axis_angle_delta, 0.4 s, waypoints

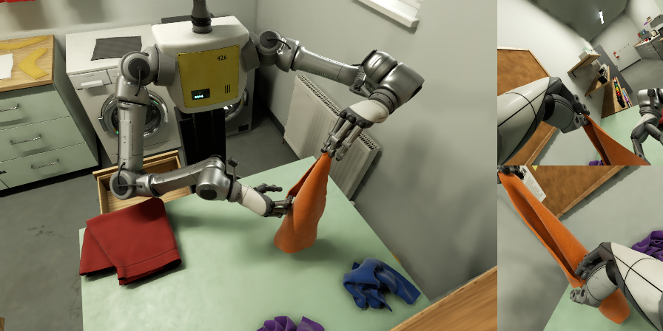R 581 80 1053, -16 91 -38, 99 17 0, 31, tips 15 27 135, 25 74 135, 7 74 135, -11 74 131. L 650 130 1300, 18 -55 -82, -25 78 -58, 0, tips 17 -42 135, 27 -55 136, 7 -54 136, -11 -51 132. Base. Camera 978 -244 1748, -59 29 -75, 39 92 5

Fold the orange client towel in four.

right position: 0.0 0.0 0.0; gripper: 3.0; thumb: 0.0 0.0 0.0; index: 0.0 0.0 0.0; middle: 0.0 0.0 0.0
left position: 0.0 0.0 0.0; thumb: 0.6 -4.4 -2.5; index: -0.9 2.7 -1.4; middle: -0.3 1.4 -0.8; ring: 0.0 0.0 0.0
base: 0.1 0.0 0.0
